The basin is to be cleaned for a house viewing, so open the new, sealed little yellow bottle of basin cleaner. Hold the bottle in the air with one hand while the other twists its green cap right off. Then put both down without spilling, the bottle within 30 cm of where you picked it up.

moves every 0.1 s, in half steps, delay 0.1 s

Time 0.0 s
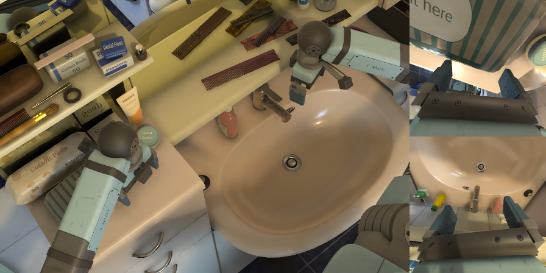C560 R545768435500600500445500417094e638752414 L443753365500600500555500583094e413730272

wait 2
R496500498500502500500
R489502494499504501500
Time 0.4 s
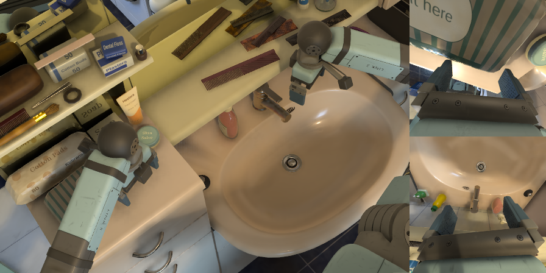C560 R545768435500600500444500417094e638752414 L443753365500600500555500583094e413730272

R482502489497506503500
R478502488497508503500
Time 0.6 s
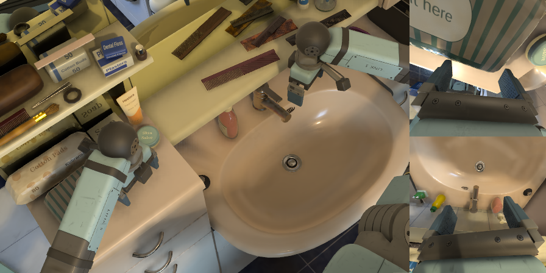C560 R543768433499600499442499418094e637751415 L443753365500600500555500583094e413730272

R474504483494510503500
R467504479493512501500
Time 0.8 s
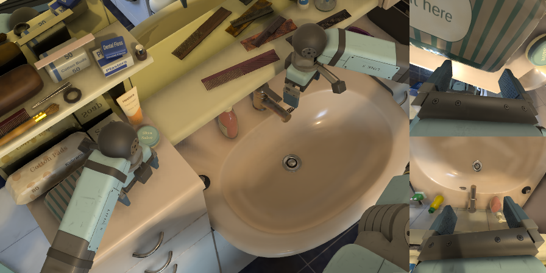C560 R541768432498600498440497420094e636751416 L443753365500600500555500583094e413730272

R462504476493516501500
R460504471491520502500
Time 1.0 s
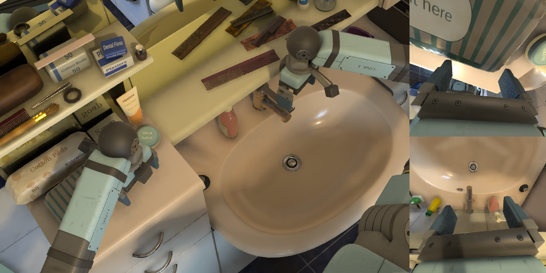C560 R537769430498600495436495423094e634749417 L444753365500600500556500583094e413730272

R460504468491522502500
R463502466492524500500
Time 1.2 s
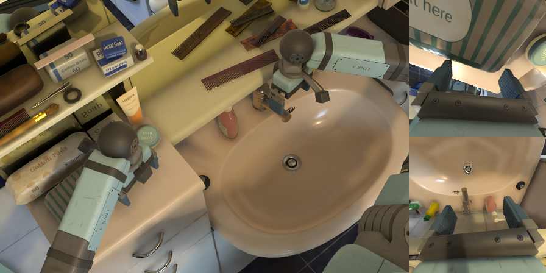C560 R531770425496600491428491431094e630746420 L443753365500600500555500583094e413730272

R464502463490528498500e475466514 Le501500499
R464502463489532497500e477456510 Le500500500
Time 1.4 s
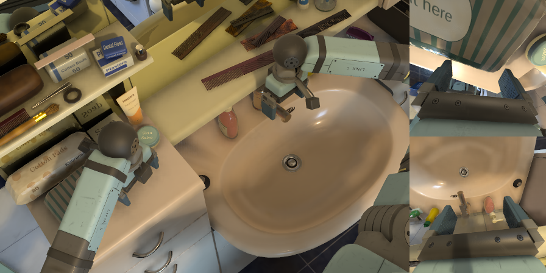C560 R528770422496599489423490437094e628745421 L443753365500600500556500583094e413730272

R465500459487538495500e476450509
R469498457488546492500e478446506
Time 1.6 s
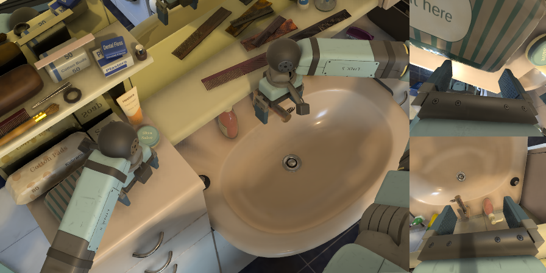C560 R523770417496599484414489451094e624738422 L443753365500600500555500583094e413730272

R478498464489546491500e484442501
R486500470491548490500e486442496
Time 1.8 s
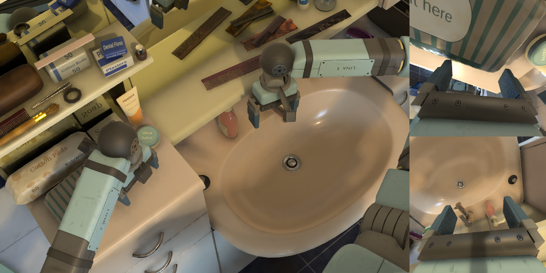C560 R521770413497598481406491467094e622731422 L443753365500600500556500583094e413730272

R491498473489554488500e492440491
R497498476489558488500e497436484
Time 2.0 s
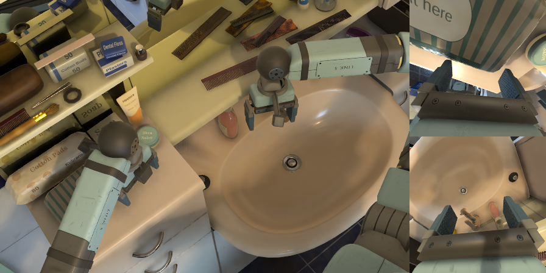C560 R520770410497597478401494488094e621724422 L443753365500600500556500583094e413730272

R504496480491560487500e502436479
R509494486491564484500e507436475
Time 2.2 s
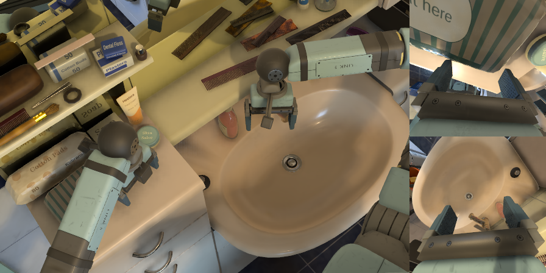C560 R520769407497597475401499511094e621717419 L443753365500600500555500583094e413730272

R515494492491570484500e513438469
R520492498491572487500e520440463
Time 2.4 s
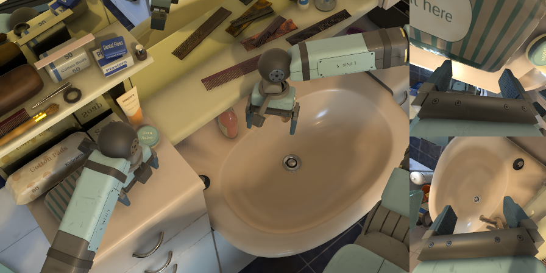C560 R522769406496596473407506537094e623710416 L443753365500600500556500583094e413730272

R524490503491574487500e526442457
R528490507489576488500e529446452
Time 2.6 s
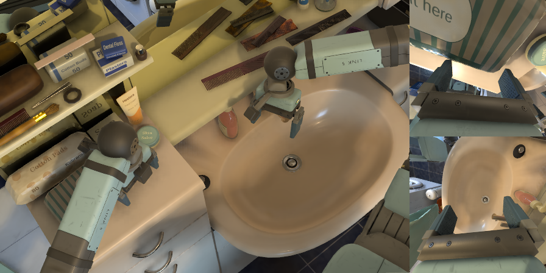C560 R523768407493596471418511556094e624707414 L443753365500600500556500583094e413730272

R531490510489576488500e532450449
R535488514489576491500e535456446
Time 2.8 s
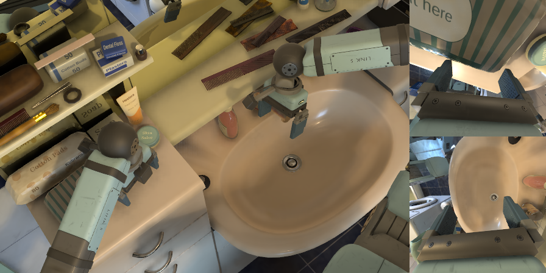C560 R528766408488595470444518581094e629698406 L443753365500600500555500583094e413730272

R538488515488576492500e538462444
R539486516486574494500e540470442
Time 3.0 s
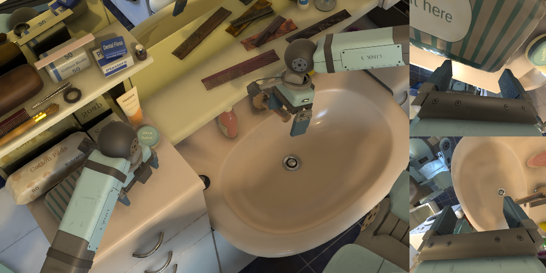C560 R531765409483594470464522591094e631696402 L443753365500600500555500583094e413730272

R537486517486570496500e538476444
R536488519486568499500e539480445
